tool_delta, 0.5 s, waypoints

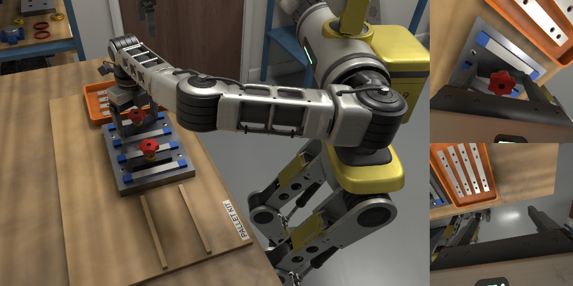R -200 472 1060, 0 100 0, -37 0 93, 110. L -198 607 760, 0 100 1, 72 -1 69, 96. Base. Camera 1520, 0 67 75, 100 0 0

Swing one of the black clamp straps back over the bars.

R499500500500500500500 L500500499501500383490 B500500500
